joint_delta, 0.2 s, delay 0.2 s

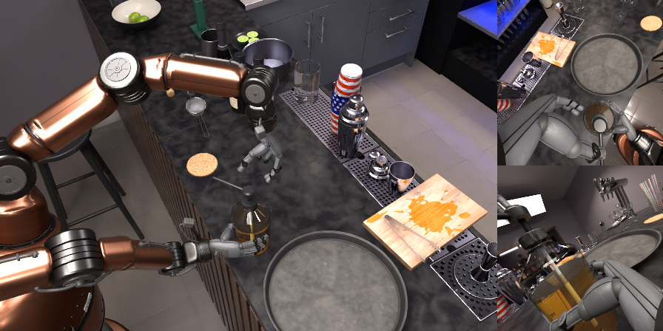R joints -37 104 3 62 7 -60 63, 511 348 74, 31 94 -13, 95 -32 1, 81, tips 14 -10 103, 18 93 101, 3 94 104, -10 93 101. L joints 48 54 60 57 -55 84 33, 530 381 267, -43 -48 -77, -70 -36 62, 67, tips 13 0 105, 19 -78 106, 5 -79 105, -9 -34 55. Torso joints 355. Camera 761 -270 1055, -24 63 -74, 95 30 -5

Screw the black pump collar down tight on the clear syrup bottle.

R501501500497500502501495t501518504i500493503m499494501r500496501 L445431423623392484775499t500500500i500500500m500499500r500500499
